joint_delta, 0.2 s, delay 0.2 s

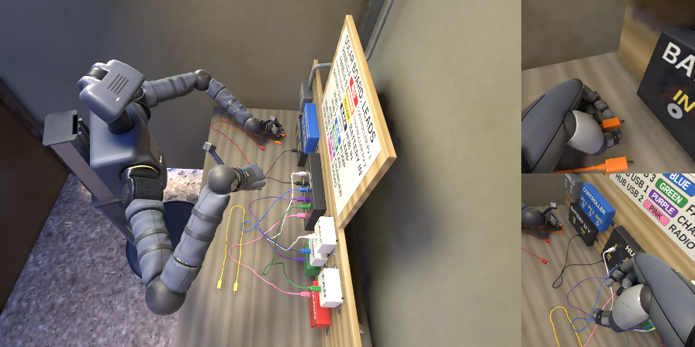R joints 144 84 -102 122 -68 82 -146, 385 -288 364, -6 25 -97, 96 26 0, 24, tips 15 20 125, 15 74 125, 7 43 74, -10 40 66, -21 39 60. L joints 80 26 -108 78 -154 63 -24, 719 152 13, 56 -33 -76, -50 -86 1, 9, tips 16 -29 124, 16 -63 125, 7 -43 74, -10 -40 66, -21 -39 60. Torso joints 638. Base. Camera 246 -743 1116, 22 52 -83, 95 -32 5

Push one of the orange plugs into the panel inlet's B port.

R499498499498500499500499t500500500i500500500m500500500r500500500l500501500 L497499499497500498500494t499495501i500504500m500500501r500500501l501500500
